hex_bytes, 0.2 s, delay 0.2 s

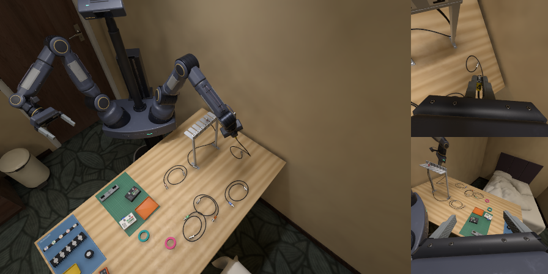R -682 820 654, 80 43 -41, -31 -29 -91, 110. L 156 1006 763, 26 92 29, 88 -35 31, 12. Base. Camera 1271, -1 80 60, 100 1 0

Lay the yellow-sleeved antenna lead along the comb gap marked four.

80080080080080080000089F8FC64D7458199A4FFF800800800
